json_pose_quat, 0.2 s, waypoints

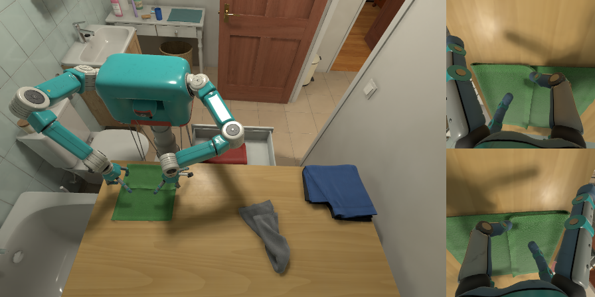R 421 -94 902, -11 12 -99, -70 70 16, 42, tips 0 -28 123, 96 0 109, 0 28 123, -96 0 109. L 421 156 903, -11 -11 -99, 69 71 -16, 43, tips 0 28 123, 96 0 108, 0 -28 123, -96 0 108. Base. Camera 884 380 1881, -57 2 -82, -3 100 4
{"right": {"position": [0.421, -0.094, 0.902], "rotation": [0.029, 0.382, -0.920, -0.077], "gripper": 0.042, "thumb": [0.000, -0.028, 0.123], "index": [0.096, 0.000, 0.109], "middle": [0.000, 0.028, 0.123], "ring": [-0.096, 0.000, 0.109]}, "left": {"position": [0.421, 0.156, 0.903], "rotation": [0.030, -0.376, -0.923, 0.074], "gripper": 0.043, "thumb": [0.000, 0.028, 0.123], "index": [0.096, 0.000, 0.108], "middle": [0.000, -0.028, 0.123], "ring": [-0.096, 0.000, 0.108]}, "base": [0.000, 0.000, 0.000]}

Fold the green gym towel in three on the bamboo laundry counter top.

{"right": {"position": [0.431, -0.097, 0.904], "rotation": [0.028, 0.382, -0.921, -0.071], "gripper": 0.043, "thumb": [0.000, -0.028, 0.124], "index": [0.096, 0.000, 0.108]}, "left": {"position": [0.431, 0.158, 0.904], "rotation": [0.028, -0.377, -0.923, 0.069], "gripper": 0.042, "index": [0.096, 0.000, 0.109], "ring": [-0.095, 0.000, 0.109]}}
